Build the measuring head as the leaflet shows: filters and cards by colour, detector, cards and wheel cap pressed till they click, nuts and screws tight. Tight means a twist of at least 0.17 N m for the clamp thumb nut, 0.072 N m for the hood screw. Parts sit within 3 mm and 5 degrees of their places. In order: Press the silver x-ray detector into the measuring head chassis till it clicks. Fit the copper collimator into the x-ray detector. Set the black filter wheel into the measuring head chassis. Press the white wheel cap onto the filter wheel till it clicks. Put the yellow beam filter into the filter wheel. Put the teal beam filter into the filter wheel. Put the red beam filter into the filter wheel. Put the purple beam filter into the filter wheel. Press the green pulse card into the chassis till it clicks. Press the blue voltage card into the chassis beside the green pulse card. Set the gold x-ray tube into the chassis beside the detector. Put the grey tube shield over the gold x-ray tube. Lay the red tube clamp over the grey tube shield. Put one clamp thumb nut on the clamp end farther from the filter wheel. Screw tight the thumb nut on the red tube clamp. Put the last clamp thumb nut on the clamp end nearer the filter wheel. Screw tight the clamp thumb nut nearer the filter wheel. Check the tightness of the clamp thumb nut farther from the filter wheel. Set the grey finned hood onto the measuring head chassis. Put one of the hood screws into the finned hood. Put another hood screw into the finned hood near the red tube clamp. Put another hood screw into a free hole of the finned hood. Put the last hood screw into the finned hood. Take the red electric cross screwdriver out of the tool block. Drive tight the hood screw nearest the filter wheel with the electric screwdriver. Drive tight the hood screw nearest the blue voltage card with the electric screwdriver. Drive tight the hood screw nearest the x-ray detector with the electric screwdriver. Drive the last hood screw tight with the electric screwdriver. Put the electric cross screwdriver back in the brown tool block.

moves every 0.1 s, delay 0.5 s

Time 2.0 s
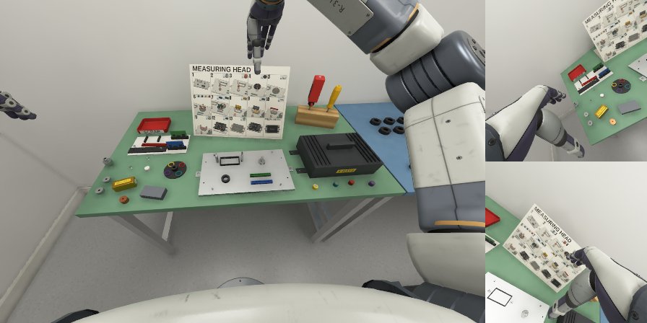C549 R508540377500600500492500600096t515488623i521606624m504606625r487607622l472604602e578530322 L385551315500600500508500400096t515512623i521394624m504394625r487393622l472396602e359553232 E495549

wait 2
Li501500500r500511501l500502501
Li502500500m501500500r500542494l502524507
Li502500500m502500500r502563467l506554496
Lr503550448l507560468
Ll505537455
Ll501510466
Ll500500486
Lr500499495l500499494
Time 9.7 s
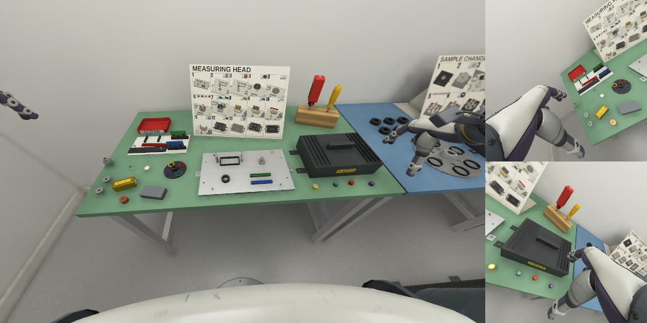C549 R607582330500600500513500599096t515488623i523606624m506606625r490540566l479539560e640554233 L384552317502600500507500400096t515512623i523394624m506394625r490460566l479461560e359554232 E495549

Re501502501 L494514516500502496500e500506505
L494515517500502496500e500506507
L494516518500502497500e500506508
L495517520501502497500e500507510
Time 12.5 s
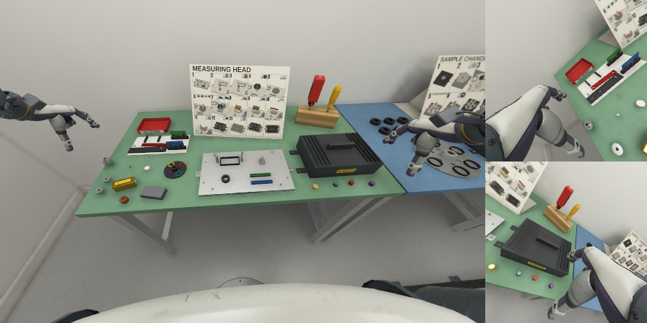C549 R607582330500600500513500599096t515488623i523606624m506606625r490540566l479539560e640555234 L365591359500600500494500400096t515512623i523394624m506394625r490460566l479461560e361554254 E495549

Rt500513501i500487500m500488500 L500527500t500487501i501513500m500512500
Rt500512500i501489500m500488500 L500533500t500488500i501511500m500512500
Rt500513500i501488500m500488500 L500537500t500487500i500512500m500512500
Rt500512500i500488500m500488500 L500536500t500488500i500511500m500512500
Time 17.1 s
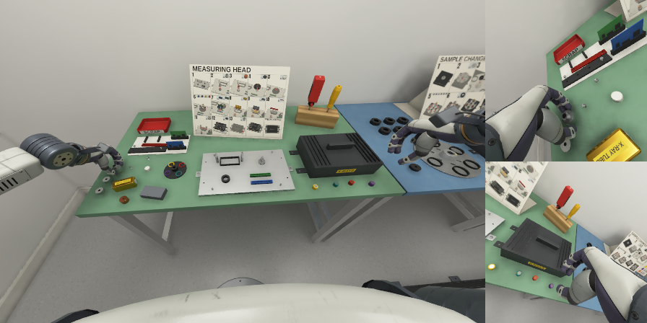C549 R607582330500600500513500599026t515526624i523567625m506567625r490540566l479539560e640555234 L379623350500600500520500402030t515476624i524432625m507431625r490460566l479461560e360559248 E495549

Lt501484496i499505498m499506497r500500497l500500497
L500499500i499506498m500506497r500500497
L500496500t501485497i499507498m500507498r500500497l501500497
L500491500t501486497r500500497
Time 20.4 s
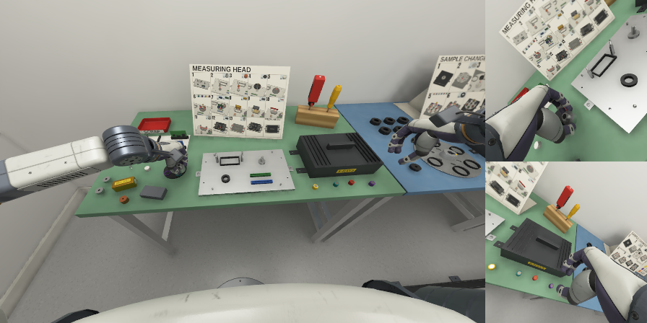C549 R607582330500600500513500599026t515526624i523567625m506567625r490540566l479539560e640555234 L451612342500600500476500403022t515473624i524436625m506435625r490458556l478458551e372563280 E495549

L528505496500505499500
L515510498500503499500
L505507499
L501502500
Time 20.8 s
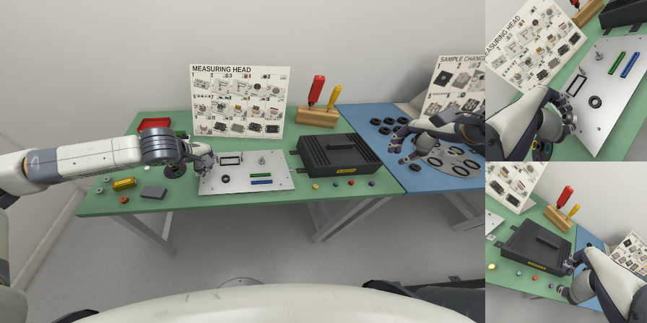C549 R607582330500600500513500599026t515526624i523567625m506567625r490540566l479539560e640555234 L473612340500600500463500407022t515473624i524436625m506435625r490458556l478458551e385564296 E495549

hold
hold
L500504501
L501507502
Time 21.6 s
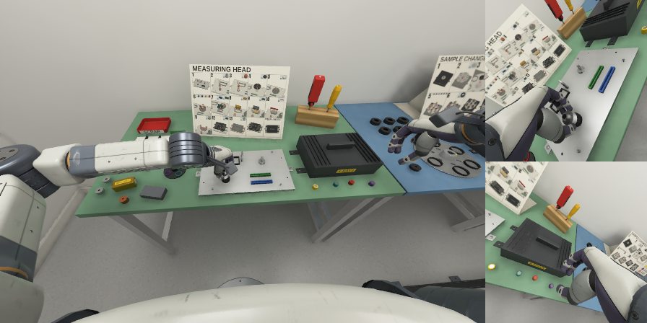C549 R607582330500600500513500599026t515526624i523567625m506567625r490540566l479539560e640555234 L484616339500600500456500410022t515473624i524436625m506435625r490458556l478458551e391567300 E495549

hold
hold
hold
L500503500t502477493i498512496m500511496r500499501l500500501
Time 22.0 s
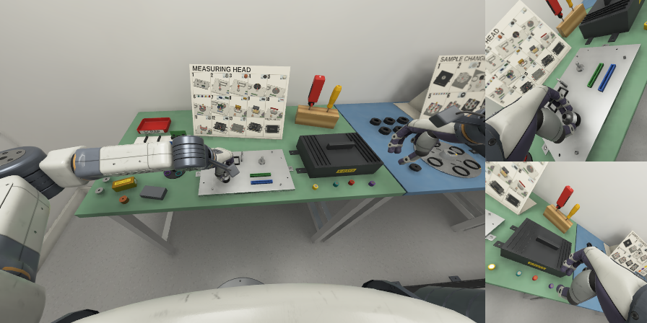C549 R607582330500600500513500599026t515526624i523567625m506567625r490540566l479539560e640555234 L484618339499600500457500410022t515473624i524436625m506435625r490458556l478458551e391568300 E495549

L500506500t504466486i497518493m499517493
L500508500t504465485i497519493r500499500
R500500501 L500510500t504464484m499517492
L499513500t504464485l500500499
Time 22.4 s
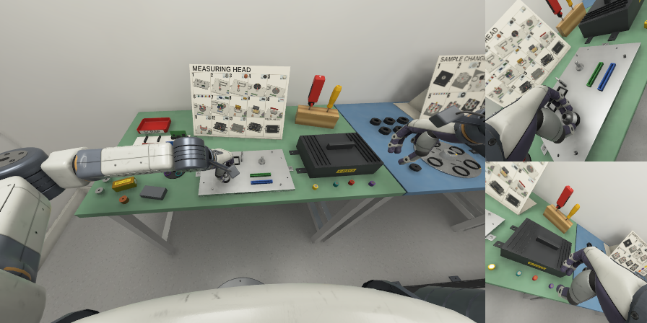C549 R607582330500600500513500599026t515526624i523567625m506567625r490540566l479539560e640555234 L484619339499600500457500410022t515473624i524436625m506435625r490458556l478458551e392569300 E495549

R500501502 L499515500e500504499
L499515500
L499514500
L499510500
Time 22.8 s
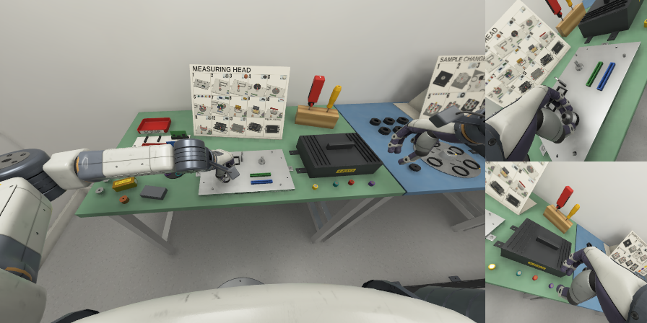C549 R607582330500600500513500599026t515526624i523567625m506567625r490540566l479539560e640555234 L484620340500600501457501410020t515472624i525437625m506436625r490457556l478458552e392570301 E495549

L499505500
L499500500
L499497500
L499497500
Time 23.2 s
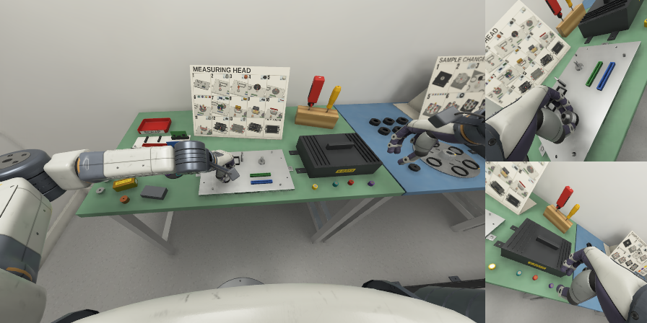C549 R607582330500600501513499599026t515526624i523567625m506567625r490540566l479539560e640555234 L484620340500600501457501410020t515472624i525438625m506436624r490457556l478458551e392570301 E495549

hold
hold
L500499500t504465485m499519492
L500500500t503473490i497514495m499514494
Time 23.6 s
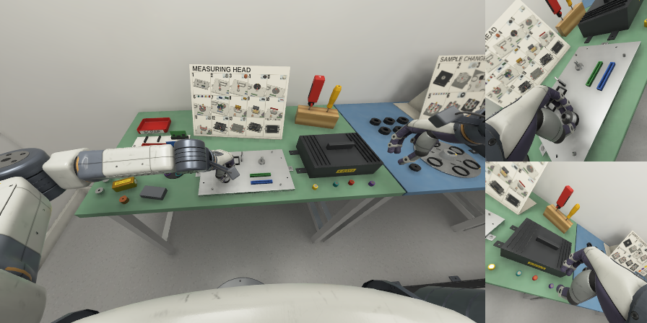C549 R607582330500600500513500599026t515526624i523567625m506567625r490540566l479539560e640555234 L484620339499600500457500410020t515472624i525437625m506436625r490457556l478458551e392569300 E495549

Lt501490498i499505499m500505499
L499500500t500501500i500499500m500499500
Lt500503500i500497500m500497500
Lt500504500i500495500m500495500
Lt500512500i499486500m500486500r500502503l501501504
Lt500510500m500490500r500501503l500501503
Lt500506500i499493500r500502506l501502506
Lt500501500i499499500r500501504l500500503
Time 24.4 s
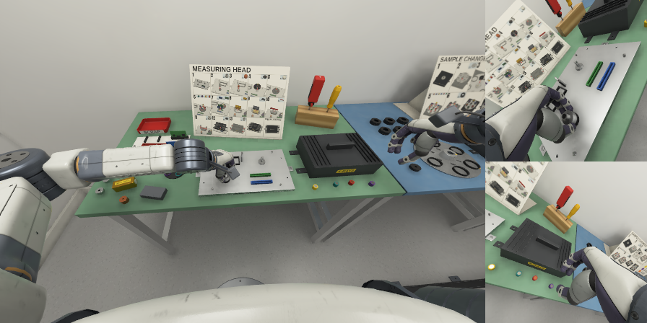C549 R607582330500600500513500599026t515526624i523567625m506567625r490540566l479539560e640555234 L484620339500600500457500410025t515475624i526435625m506434625r490457556l478458551e392569300 E495549

Lt500499500l500500503
Lr500500502l500500502
Lr500500502
Lr500500502
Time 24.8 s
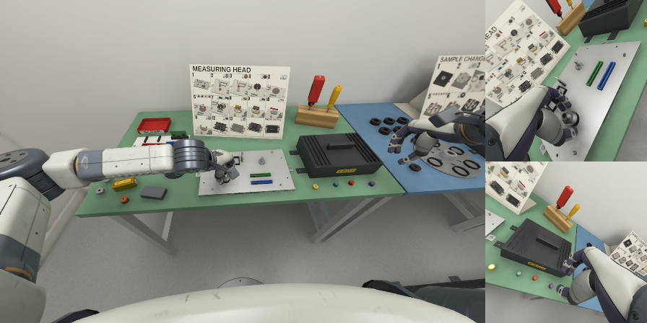C549 R607582330500600500513500599026t515526624i523567625m506567625r490540566l479539560e640555234 L484620339499600500457500410047t515484624i525422626m506422625r490458559l478459554e392569300 E495549

Lr500500502l501500501
hold
hold
L500491500l500501501
L498482499t500495500i500505500m500505500
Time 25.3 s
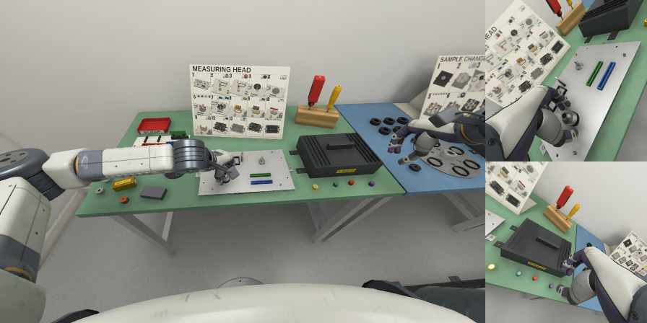C549 R607582330500600500513500599026t515526624i523567625m506567625r490540566l479539560e640555234 L484620339499600500457500410046t515484624i524423626m506422625r490459565l479460559e392569300 E495549

L489473497500501500500t500491499i499505499m500504499l500500499
L478472495500503500500t500496500i500504500m500504500l501500500e479480485
L464481492500504500500t500490498i500506499m500505499r500500499l500500499e466484471
L453494489500504500500t500501500i500499500m500499500r500501500l500500501e459491458
L447502488500504500500i500499500m500500501
L446505488499505500500t500505501m500499501
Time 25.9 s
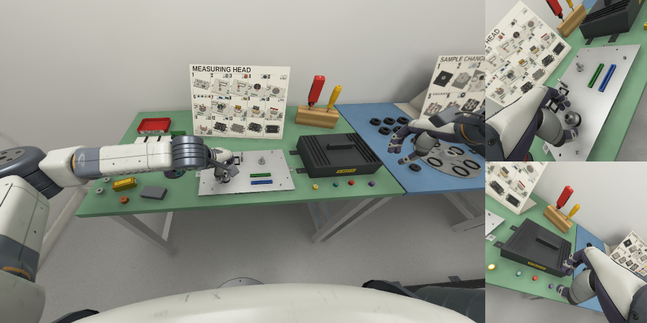C549 R607582330500600500513500599026t515526624i523567625m506567625r490540566l479539560e640555234 L483615339500600500457500410041t515481624i524425626m506425625r490459566l479461560e390566299 E495549

L448505488499505500500
L448505488500504500500
L448505488500505500500
L447505488500505500500
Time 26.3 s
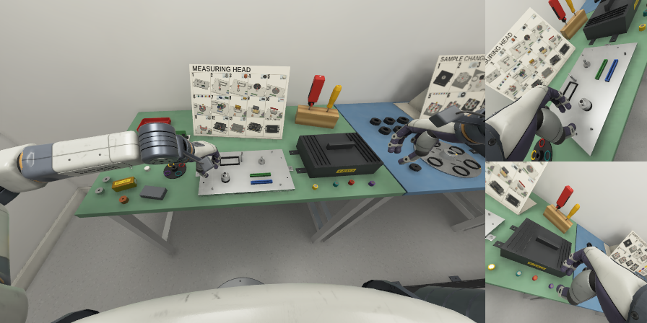C549 R607582330500600500513500599026t515526624i523567625m506567625r490540566l479539560e641555234 L464608334500600501451500413034t515476624i524428625m506427625r490460566l479461560e374560283 E495549

L448505488500505500500
L448505488499505500500
L448505488499505500500
L448504489500504500500
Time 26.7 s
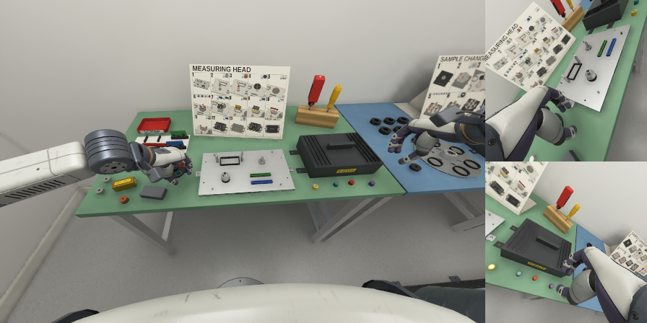C549 R607582330500600500513500599026t515526624i523567625m506567625r490540566l479539560e640555234 L444610330500600500446500416036t515479624i524428625m506427626r490460566l479461560e362559258 E495549

L451504489500504501500
L457505490500504501500
L471510493500503500500
L485514497499502500500
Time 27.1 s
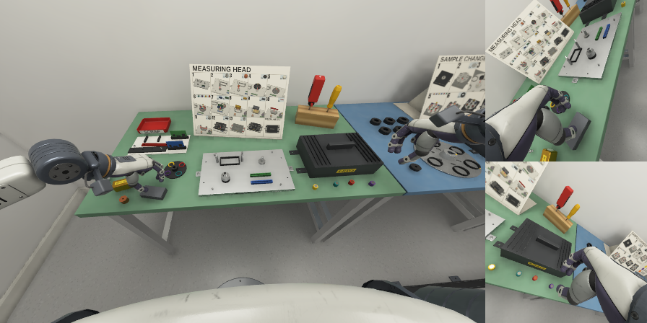C549 R607582330500600500513500599026t515526624i523567625m506567625r490540566l479539560e640555234 L419613324501600500439500421036t515479624i524428625m506428626r490460566l479461560e359556237 E495549

L494510499
hold
hold
hold
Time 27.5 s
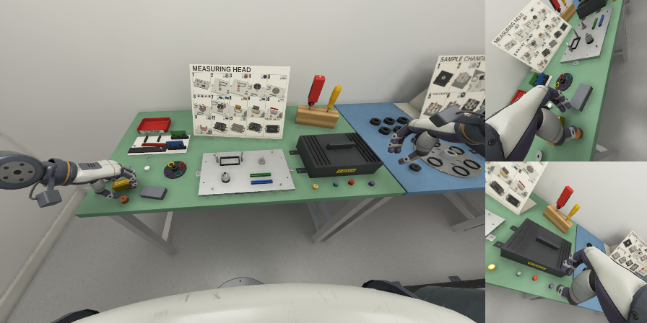C549 R607582330500600500513500599026t515526624i523567625m506567625r490540566l479539560e641555234 L401615320501600500435501424036t515479624i524428625m506428626r490460566l479461560e359553226 E495549

L500506499
L499512499501500501500
L499515500
L500514500
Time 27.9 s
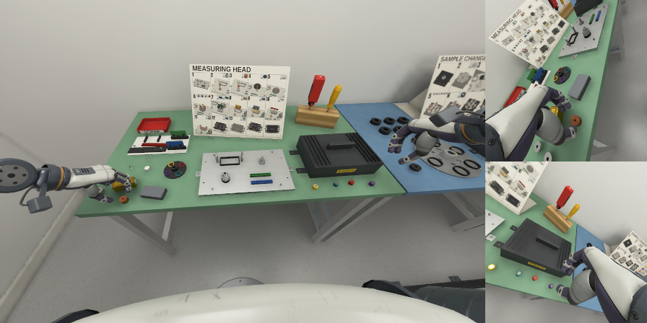C549 R607582330500600500513500599026t515526624i523567625m506567625r490540566l479539560e640555234 L399618319500600500435500424036t515479624i524428625m506428626r490460566l479461560e359554226 E495549

L500511500
L500508500
hold
hold
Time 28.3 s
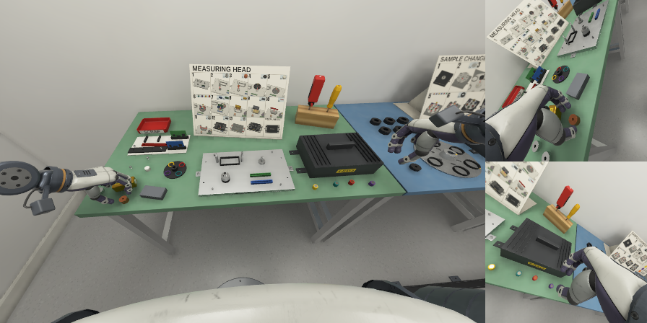C549 R607582330500600500513500599026t515526624i523567625m506567625r490540566l479539560e640555234 L399622319499600500435500424036t515479624i524428625m506428626r490460566l479461560e359554226 E495549

L500500500t500495500i500504500m500506500
hold
Lt500495500i500504500m500506500
Lt500496500i500504500m500506500
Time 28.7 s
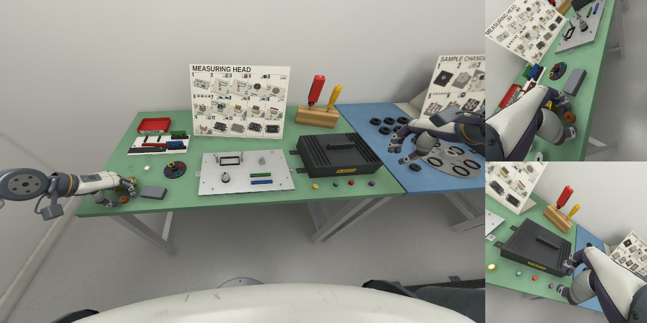C549 R607582330500600500513500599026t515526624i523567625m506567625r490540566l479539560e640555234 L399625319499600500435500424036t515479624i524428625m506428626r490460566l479461560e359554227 E495549

Lt500496500i500504500m500506500
Lt500496500i500504500m500506500
Lt500501500i500504500m500501499
Li500504500
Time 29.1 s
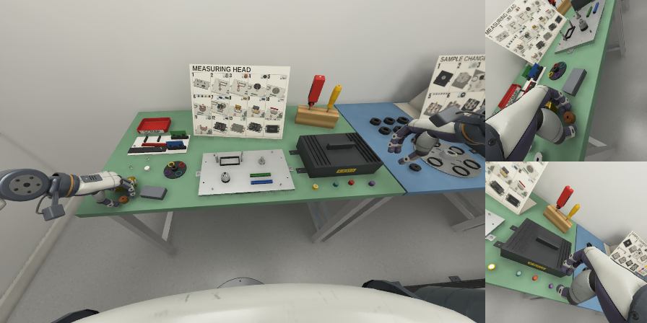C549 R607582330500600500513500599026t515526624i523567625m506567625r490540566l479539560e640555234 L399625319499600500435500424027t515474624i524431625m506433626r490460566l479461560e359554227 E495549

Li500505500
Li500505500
Lt500496499i500500499m500501500l500500499
Lt500491498i499501499m500503499r500499498l500500498
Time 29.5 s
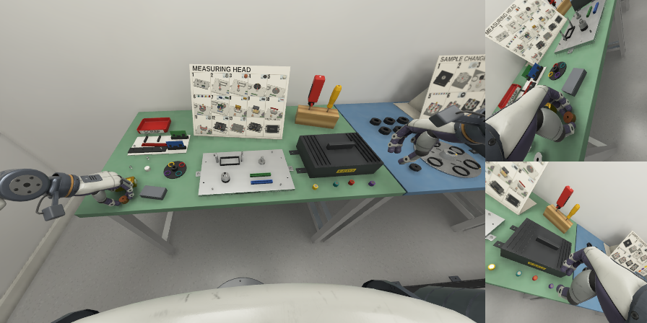C549 R607582330500600500513500599026t515526624i523567625m506567625r490540566l479539560e640555234 L399625319499600500435500424019t516472625i524436625m506438626r490460566l479461560e359554227 E495549

L500499500t500492498i499500499m500502499r500500497l501500497
L500496500t500494499i499502499r500500497
L500492500i500504499m500503499r500500497l501500497
L500487500t501494499m500504499r500500497
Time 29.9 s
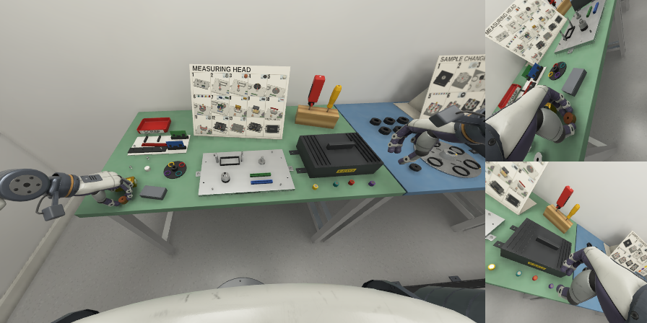C549 R607582330500600500513500599026t515526624i523567625m506567625r490540566l479539560e640555234 L399625319499600500435500424019t515473624i524440626m506438625r490460566l479461560e359554227 E495549

L500484500r500500497l500500498
L500484500t501492498i499504499r500500497l500500498
L500485500l500499498
L500491500
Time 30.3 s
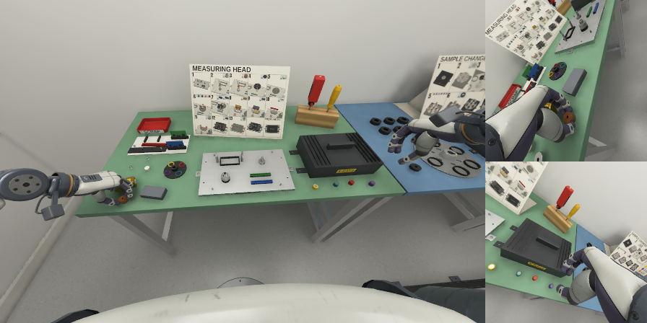C549 R607582330500600500513500599026t515526624i523567625m506567625r490540566l479539560e640555234 L399624319499600500435500424017t515471624i524438625m506438625r490460562l479461557e359554227 E495549

L500497500r499499499l500499498
hold
hold
L508499502r500499499l500499499
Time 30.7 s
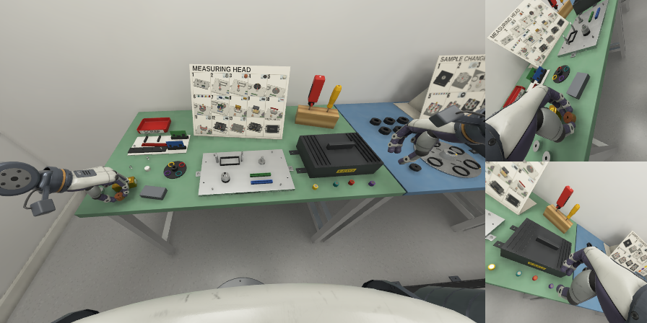C549 R607582330500600500513500599026t515526624i523567625m506567625r490540566l479539560e640555234 L399618319499600500435500424017t516471624i524439625m506439625r491460559l479461554e359553225 E495549

L517498504
L527497506
L535496508r500498499
L543495510
L547495511
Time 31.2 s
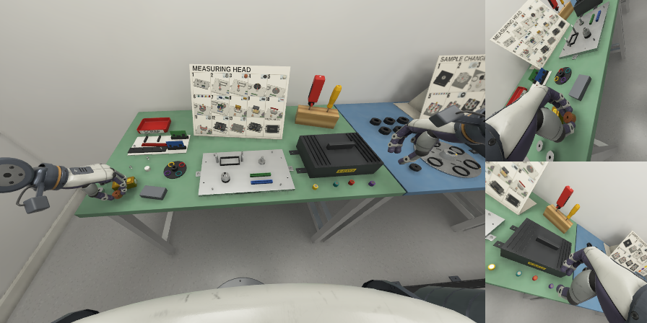C549 R607582330500600500513500599026t515526624i523567625m506567625r490540566l479539560e641555234 L399616319499600500435500424017t516471624i524439625m506439625r490459558l478459552e359553226 E495549

L548494511e502505539
L549494512500500499500e504503542
L549494512e508502546
Re501498500 L548495511
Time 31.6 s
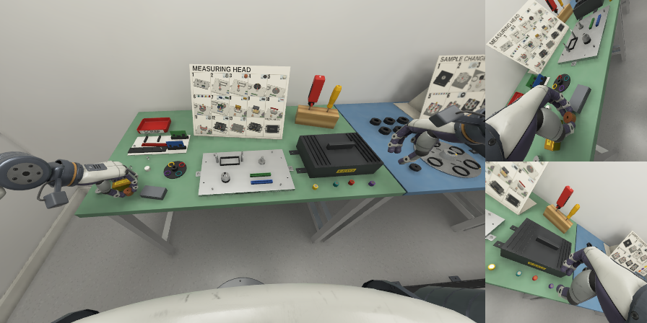C549 R607582330500600500513500599026t515526624i523567625m506567625r490540566l479539560e640555234 L412615322499600500435500424017t516471624i524439625m506439625r490457556l478459551e359556235 E495549

L548494511
L549494511
L549495511
L548495511
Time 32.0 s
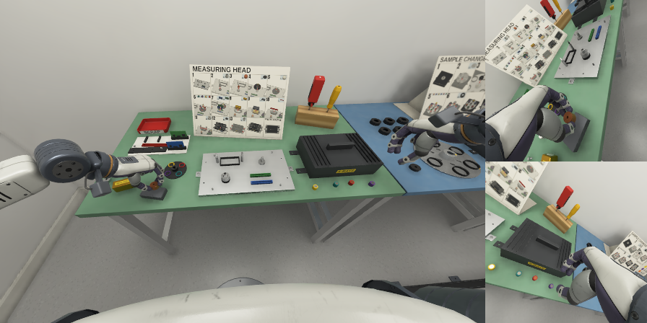C549 R607582330500600500513500599026t515526624i523567625m506567625r490540566l479539560e640555234 L433613327500600500435500424017t516471624i524439625m506439625r490457556l478459551e361558253 E495549

L548495511
L548494511
L544494510
L538497509
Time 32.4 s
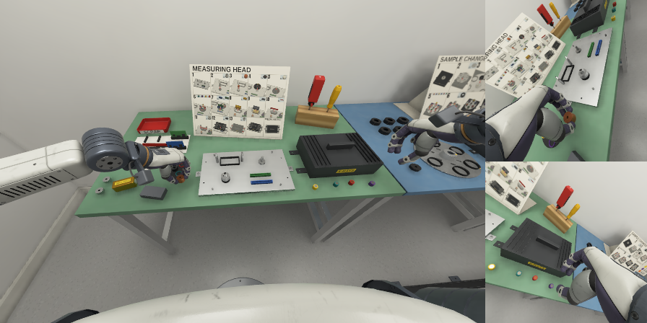C549 R607582330500600500513500599026t515526624i523567625m506567625r490540566l479539560e640555234 L454610332500600500435500424017t516471624i524439625m506439625r490457556l478459551e369559274 E495549

L526504506e520500520
L514510503e511503510
L504507501
hold
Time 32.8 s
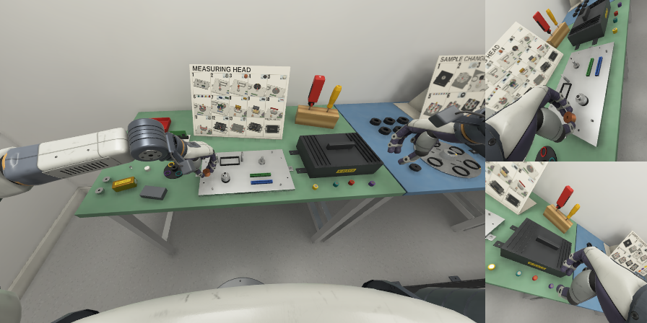C549 R607582330500600500513500599026t515526624i523567625m506567625r490540566l479539560e640555234 L475608337500600500435500424017t516471624i524439625m506439625r490457556l478459551e382561293 E495549

Lt500493499m500504498
hold
L500501500
L500504500
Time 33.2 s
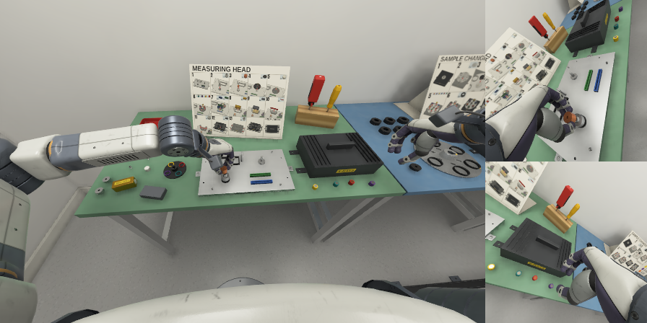C549 R607582330500600500513500599026t515526624i523567625m506567625r490540566l479539560e640555233 L484610339500600500435500424017t516471624i524439625m506439625r490457556l478459551e388562299 E495549

L500506500
L500506500
L500505500
L500504500
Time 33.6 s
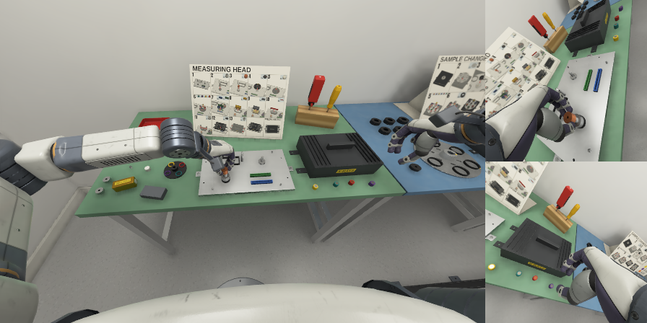C549 R607582330500600500513500599026t515526624i523567625m506567625r490540566l479539560e640555233 L484610339500600500435500424017t515471625i524439625m506439625r490457556l478459551e388562298 E495549

L500503500
L500502500
hold
hold
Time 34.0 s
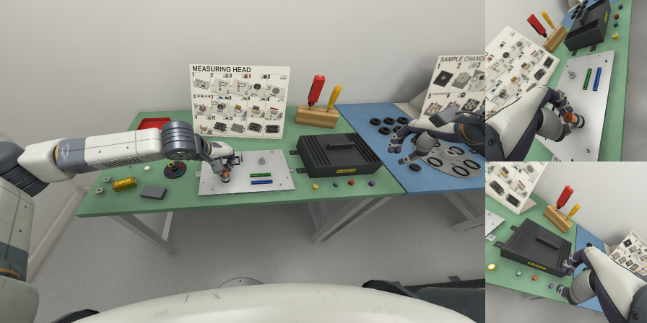C549 R607582330500600500513500599026t515526624i523567625m506567625r490540566l479539560e640555233 L484613339500600500435500424017t515471625i524439625m506439625r490457556l478459551e388563298 E495549

hold
L500504500
L500508500t500494498i500503499m500502499
Lt500498500i500501500m500501500
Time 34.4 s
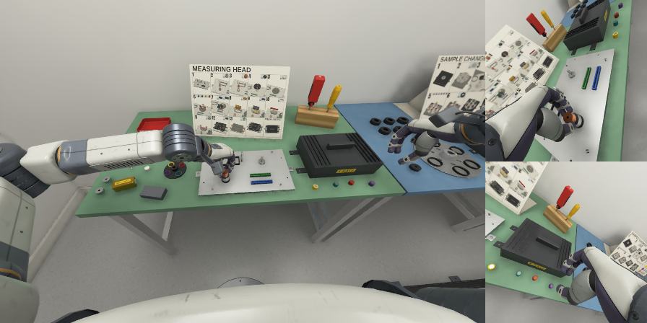C549 R607582330500600500513500599026t515526624i523567625m506567625r490540566l479539560e640555233 L484614339500600500435500424017t515471625i524439625m506439624r490457556l478459551e388564298 E495549

Lt500501500i500499500m500499500
Lt500503500i500497500m500497500
Lt500505500i500495500m500495500
Lt500508500i500490500m500489500r500502503l500501501
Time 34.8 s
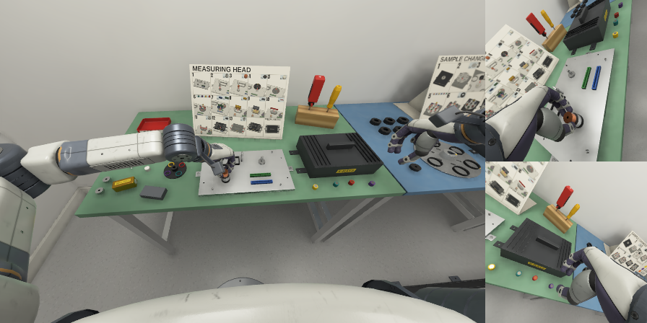C549 R607582330500600500513500599026t515526624i523567625m506567625r490540566l479539560e640555233 L484615339500600500435500424017t515471625i524439625m506439624r490457556l478459551e388565298 E495549

Lt500505500m500492501r500501503l501502505
L500500500r500502507l500501504
Lr500500504l500501503
Lr500500503l500500502
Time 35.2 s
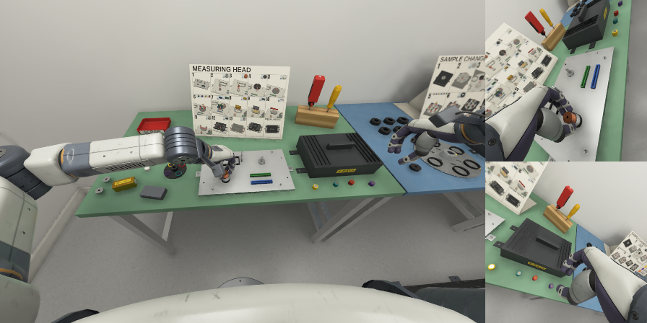C549 R607582330500600500513500599026t515526624i523567625m506567625r490540566l479539560e640555234 L484616339500600500435500424023t515474625i524436625m506436625r490457556l478459551e388565298 E495549

Lr500500502
Ll500500502
Lr500500502
Lr500500502l500500502
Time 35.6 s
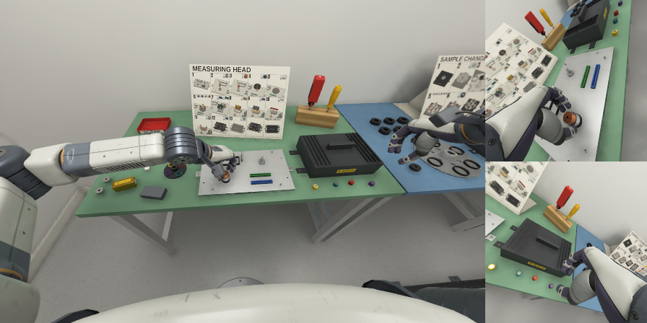C549 R607582330500600500513500599026t515526624i523567625m506567625r490540566l479539560e640555234 L484616339500600500435500424036t515479625i524428625m506428625r490459562l478460555e388565298 E495549

Lr500501501
Lr500501501l501500501
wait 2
L500496500
L500492500
L500490500
L500491500
L500495500
